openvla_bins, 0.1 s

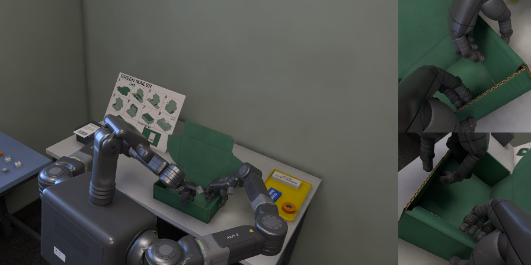R 64 282 1439, -14 84 53, -83 -39 40, 39, tips 15 21 124, 21 74 125, 4 77 125, -13 74 121, -28 74 109. L -51 278 1394, -11 85 52, -47 41 -78, 13, tips 15 -31 123, 25 -59 124, 5 -59 124, -10 -42 57, -22 -41 52. Base. Camera 1016, 10 -85 -52

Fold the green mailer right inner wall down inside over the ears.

128 129 128 128 127 127 58 129 129 128 128 128 128 128 127 128 128 128 128 128 127 128 128 128 128 128 128 128 80 128 128 128 128 128 128 128 128 128 128 128 129 128 128 129 128 128 128
